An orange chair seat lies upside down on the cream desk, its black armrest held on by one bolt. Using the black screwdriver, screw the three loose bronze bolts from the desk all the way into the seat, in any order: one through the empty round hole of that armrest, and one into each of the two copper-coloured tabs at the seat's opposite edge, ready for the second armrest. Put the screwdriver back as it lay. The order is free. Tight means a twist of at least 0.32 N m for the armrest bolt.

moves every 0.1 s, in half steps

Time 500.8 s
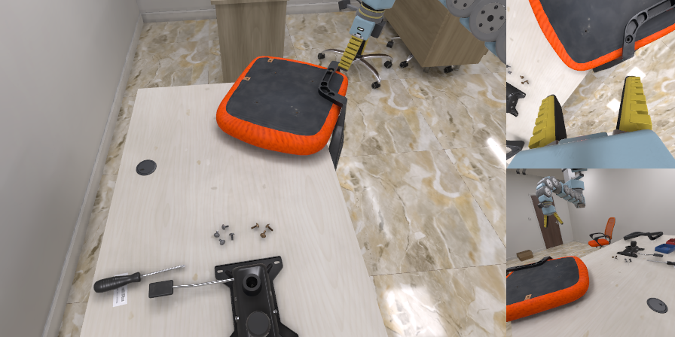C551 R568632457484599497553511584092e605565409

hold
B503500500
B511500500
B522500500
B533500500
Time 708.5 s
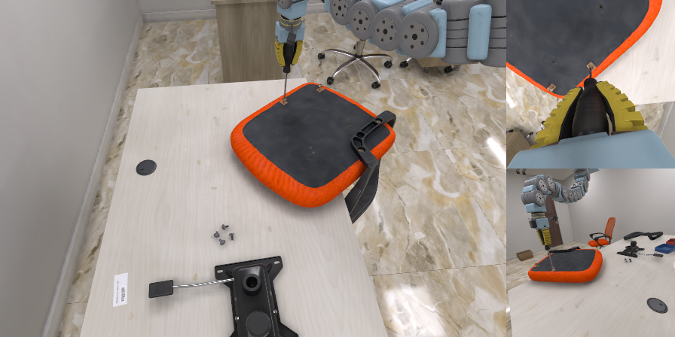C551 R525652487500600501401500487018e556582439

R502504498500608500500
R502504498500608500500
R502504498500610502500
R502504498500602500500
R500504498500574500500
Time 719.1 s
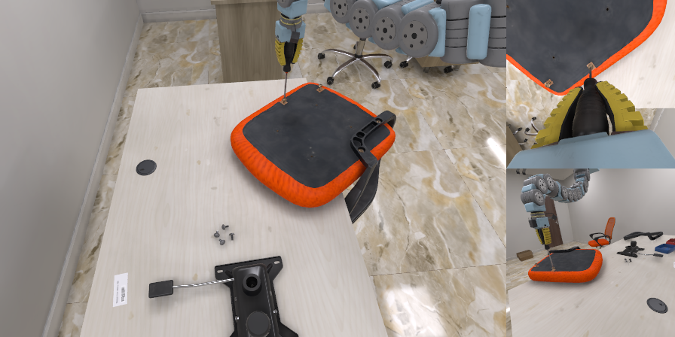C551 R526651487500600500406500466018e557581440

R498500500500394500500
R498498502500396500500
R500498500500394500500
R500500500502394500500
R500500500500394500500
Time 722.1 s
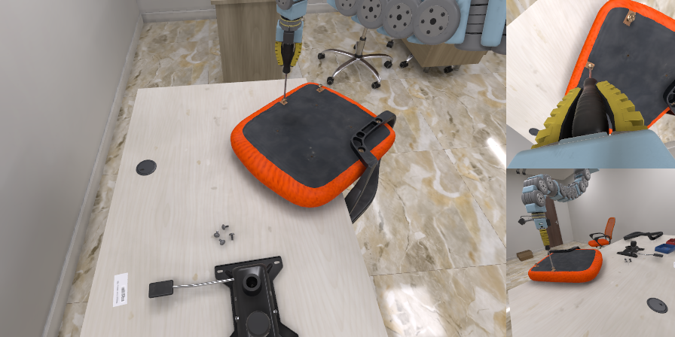C551 R525652487500600500599500483018e559579441

R500504500498546500500
R502504500500588500500
R502504498500604500500
R502504500500608500500
R502504498500610500500
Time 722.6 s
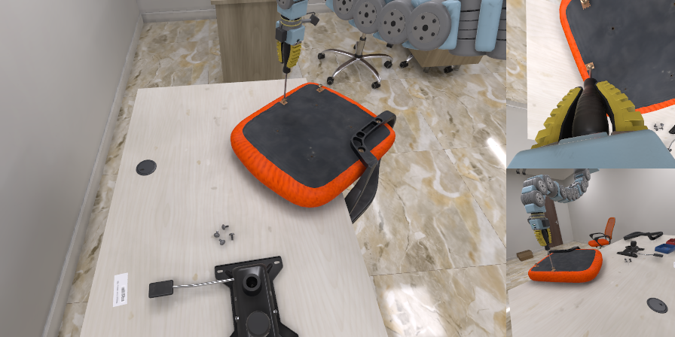C551 R525652487499600500552500414018e558581441

R502504498500608498500
R502504498498608498500
R504504498498610500500
R502504498500610498500
R500504498498608498500
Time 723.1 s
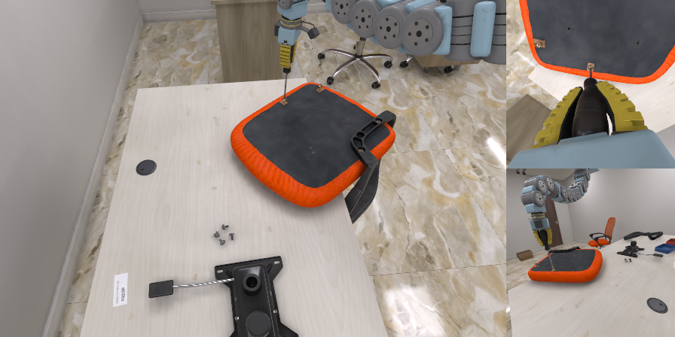C551 R525652488500600500451500413018e557582440

R502504498498590500500
R504504498500562500500
R502504498500544498500
R500504498500536498500
R502504498500536500500
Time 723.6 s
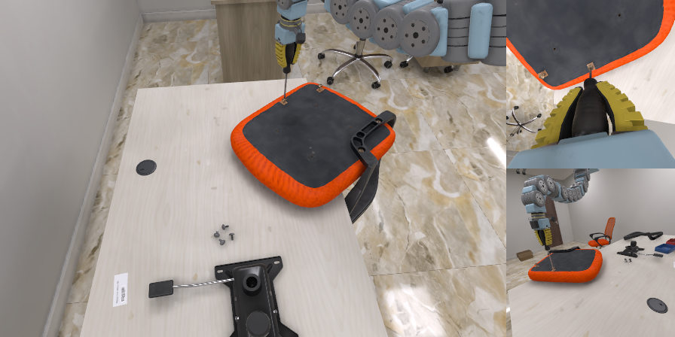C551 R525652487500600500414500449018e557582439

R502504498498536500500
R502504498498544500500
R502504498500572500500
R502504498500598500500
R500504498498608500500
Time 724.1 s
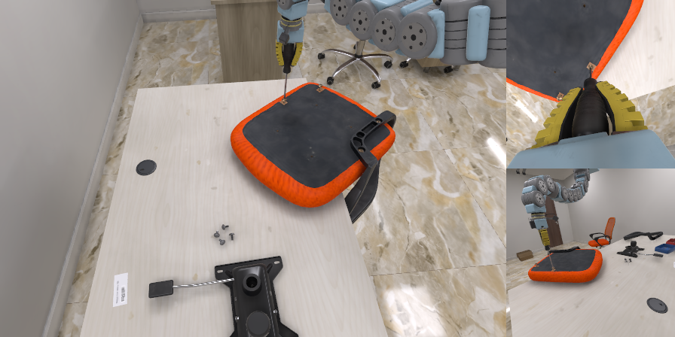C551 R526652487499600500401499515018e557582439

R500504498498608500500
R502504498500608500500
R500504496500608498500
R502504498498608500500
R502504498500608500500
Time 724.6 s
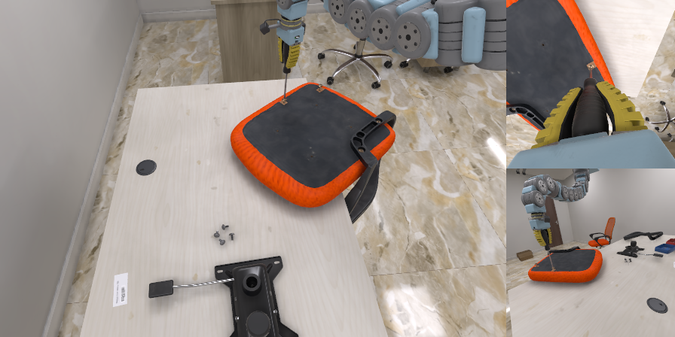C551 R526652487499600500463500593018e555581439

R502504498500612500500
R500504498498610498500e485480496
R500504498498574500500
R502502498502528498500
hold
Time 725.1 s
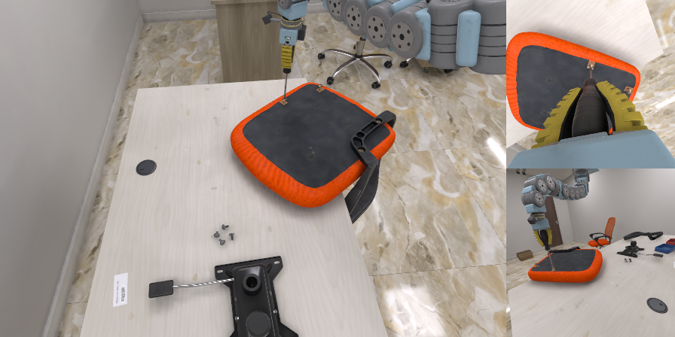C551 R526652487499600500527500596018e554579438

R500502500500500500500
hold
R500502498500498500500
R500500498500488500500
R500494500500476500500
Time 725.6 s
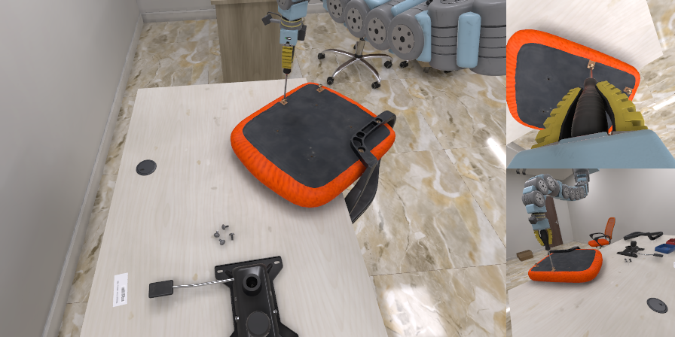C551 R526652487500600500522500598018e554580438

R498492502500480500500
R498492502500488500500
R498494502500460500500
R500496502500416500500
R500498500500394500500
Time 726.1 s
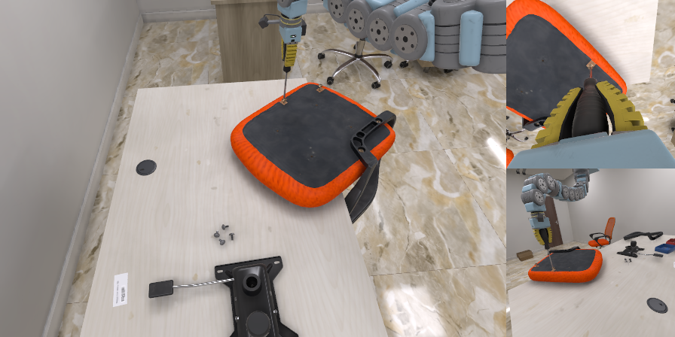C551 R526650487500600501473499596018e555580438

R500502498498390500500
R500502500500392500500
R500498502500394500500
R500500500500394500500
R498500502500394500500
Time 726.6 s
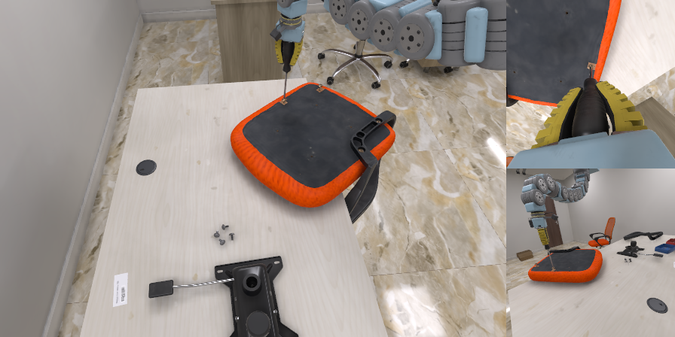C551 R525651487500600500403500526018e556582439

R500500500500396500500
R498498500500396500500
R500500502500394500500
R498500502500394500500
R500500500500396500500
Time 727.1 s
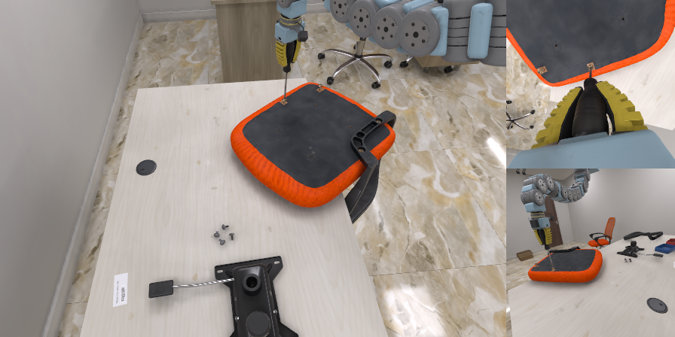C551 R525651488500600500421500439018e556581440

R500498500500396500500
R500498500500394500500
R500498502500394500500
R498500500500394500500
R500500500500396500500
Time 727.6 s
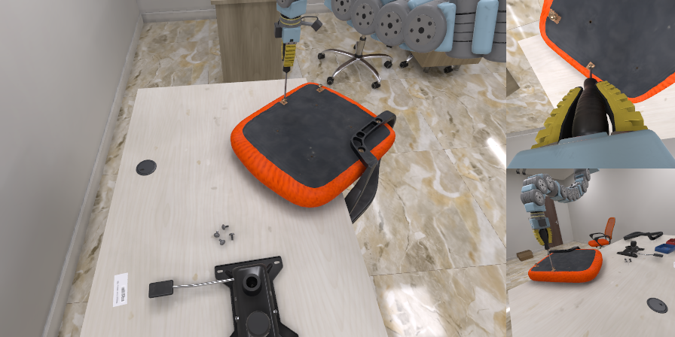C551 R525651488500600500520500402018e557581441

R500500498500394500500
R500500500500392500500
R500502500500390500500
R502500502500390500500
R500498500500400502500
